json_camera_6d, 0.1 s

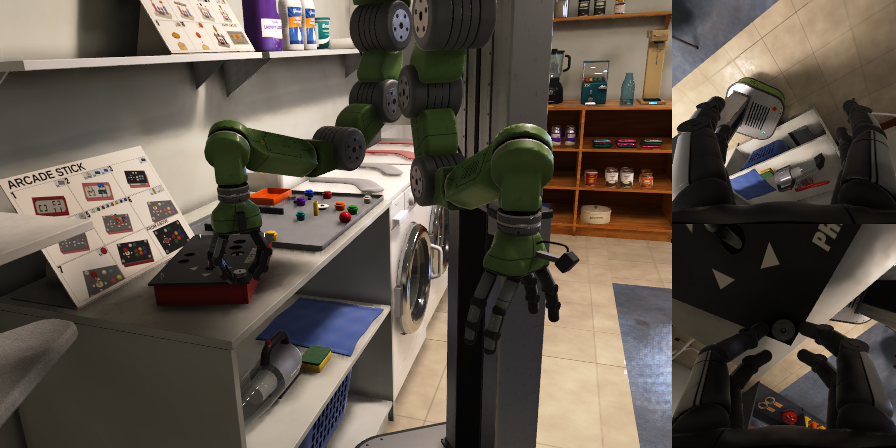R -185 96 1101, 5 95 30, 92 -16 36, 33, tips 19 -24 147, 18 24 146, -18 24 146, -18 -23 147. L 266 151 839, 5 95 29, -81 21 -55, 126, tips 18 74 147, 18 -74 147, -18 -74 147, -18 74 147. Base. Camera 477, -5 -96 -29
{"right": {"position": [-0.185, 0.096, 1.101], "rotation": [-0.396, -0.255, 0.882, 0.917, -0.161, 0.365], "gripper": 0.033, "thumb": [0.019, -0.024, 0.147], "index": [0.018, 0.024, 0.146], "middle": [-0.018, 0.024, 0.146], "ring": [-0.018, -0.023, 0.147]}, "left": {"position": [0.266, 0.151, 0.839], "rotation": [0.583, 0.212, -0.784, -0.811, 0.209, -0.546], "gripper": 0.126, "thumb": [0.018, 0.074, 0.147], "index": [0.018, -0.074, 0.147], "middle": [-0.018, -0.074, 0.147], "ring": [-0.018, 0.074, 0.147]}, "base": [0.000, 0.000, 0.000]}

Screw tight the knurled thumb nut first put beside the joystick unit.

{"right": {"position": [-0.178, 0.095, 1.106], "rotation": [-0.787, -0.146, 0.600, 0.615, -0.266, 0.742], "gripper": 0.033, "thumb": [0.019, -0.025, 0.147], "index": [0.018, 0.024, 0.146], "middle": [-0.018, 0.024, 0.146], "ring": [-0.018, -0.023, 0.147]}, "left": {"position": [0.266, 0.151, 0.839], "rotation": [0.583, 0.210, -0.785, -0.811, 0.208, -0.546], "gripper": 0.126, "thumb": [0.018, 0.074, 0.147], "index": [0.018, -0.074, 0.147], "middle": [-0.018, -0.074, 0.147], "ring": [-0.018, 0.074, 0.147]}, "base": [0.000, 0.000, 0.000]}
